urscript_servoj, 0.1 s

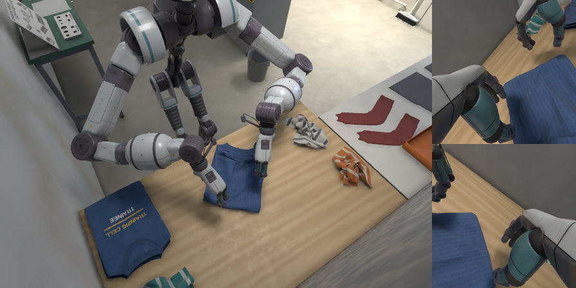R joints 56 53 -41 121 37 -80 48, 662 -238 927, -2 1 -100, 100 3 -2, 62, tips 22 17 153, 30 99 155, 6 99 155. L joints 74 35 -62 114 44 -74 32, 662 -6 933, -2 1 -100, -82 58 2, 62, tips 21 -17 153, 30 -99 154, 6 -99 154. Torso joints 491. Base. Camera 1043 -495 1971, -46 32 -83, 57 82 0
servoj([0.9708, 0.9189, -0.7163, 2.1048, 0.6426, -1.3887, 0.8378]) # right
rq_move(122) # right
set_thumb([0.022, 0.017, 0.153]) # right
set_index([0.030, 0.099, 0.155]) # right
set_middle([0.006, 0.099, 0.155]) # right
servoj([1.2865, 0.6162, -1.0838, 1.9879, 0.7742, -1.2935, 0.5639]) # left
rq_move(122) # left
set_thumb([0.021, -0.017, 0.153]) # left
set_index([0.030, -0.099, 0.154]) # left
set_middle([0.006, -0.099, 0.154]) # left
set_torso([0.491])
set_base([0.000, 0.000, 0.0000])

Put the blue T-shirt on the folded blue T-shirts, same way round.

servoj([0.9722, 0.9033, -0.7309, 2.1238, 0.5763, -1.4739, 0.9644]) # right
rq_move(121) # right
set_thumb([0.022, 0.016, 0.153]) # right
servoj([1.3089, 0.6004, -1.0942, 1.9438, 0.8157, -1.2710, 0.5000]) # left
set_index([0.030, -0.099, 0.155]) # left
set_middle([0.006, -0.100, 0.155]) # left
